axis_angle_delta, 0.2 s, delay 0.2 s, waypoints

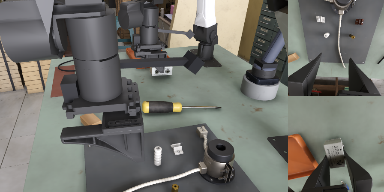R 275 -145 835, 2 1 -100, -7 100 1, 42. L 398 294 911, -4 -1 -100, 2 100 -1, 75. Camera 424 581 1157, -11 -86 -51, -99 13 0

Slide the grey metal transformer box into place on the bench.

right position: -0.5 -0.5 -0.2; rotation: 0.00 0.01 -1.00 35.5; gripper: 3.2
